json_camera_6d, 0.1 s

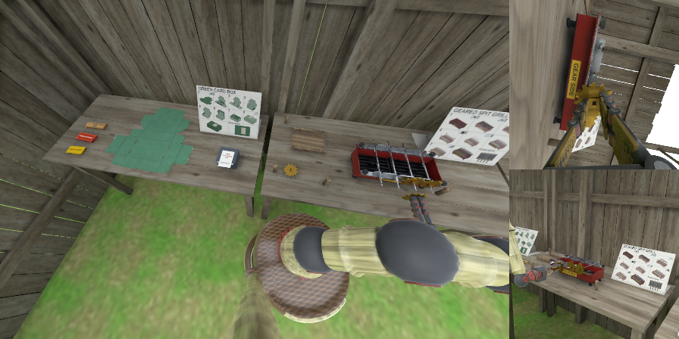R 761 153 803, 18 -86 47, -25 -50 -83, 22. Base. Camera 917, -1 -47 -88
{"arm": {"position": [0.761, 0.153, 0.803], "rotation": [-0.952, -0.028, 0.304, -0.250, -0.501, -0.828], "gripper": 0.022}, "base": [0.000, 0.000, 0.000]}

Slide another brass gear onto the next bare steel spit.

{"arm": {"position": [0.762, 0.143, 0.807], "rotation": [-0.950, -0.030, 0.311, -0.255, -0.500, -0.828], "gripper": 0.001}, "base": [0.000, 0.000, 0.000]}
